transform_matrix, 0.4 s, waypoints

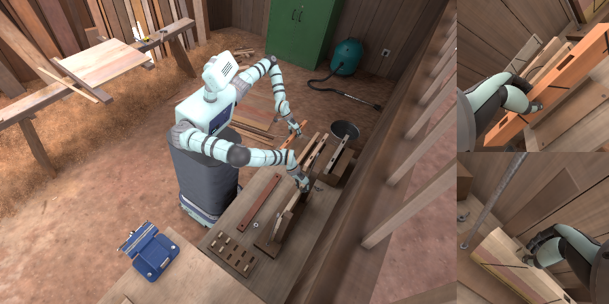R 609 6 209, 7 -4 -100, 100 -1 7, 13, tips 12 27 105, 19 53 106, 4 53 106. L 389 386 131, 12 0 -99, -99 0 -12, 17, tips 12 -30 105, 17 -60 104, 4 -60 105. Base. Camera 710 -736 1286, -38 51 -77, 80 60 0
right matrix: 0.008 0.998 0.065 0.609 0.999 -0.006 -0.035 0.006 -0.035 0.066 -0.997 0.209; gripper: 0.013; thumb: 0.012 0.027 0.105; index: 0.019 0.053 0.106; middle: 0.004 0.053 0.106
left matrix: -0.002 -0.992 0.124 0.389 -1.000 0.001 -0.003 0.386 0.003 -0.124 -0.992 0.131; gripper: 0.017; thumb: 0.012 -0.030 0.105; index: 0.017 -0.060 0.104; middle: 0.004 -0.060 0.105
base: 0.000 0.000 0.000

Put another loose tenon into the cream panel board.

right matrix: 0.007 0.998 0.059 0.594 0.999 -0.004 -0.039 -0.040 -0.039 0.059 -0.997 0.228; gripper: 0.023; thumb: 0.012 0.022 0.105; index: 0.018 0.056 0.106; middle: 0.004 0.057 0.105
left matrix: -0.001 -0.993 0.118 0.427 -1.000 0.001 0.000 0.364 0.000 -0.118 -0.993 0.168; gripper: 0.003; thumb: 0.012 -0.043 0.101; index: 0.017 -0.053 0.103; middle: 0.004 -0.054 0.103
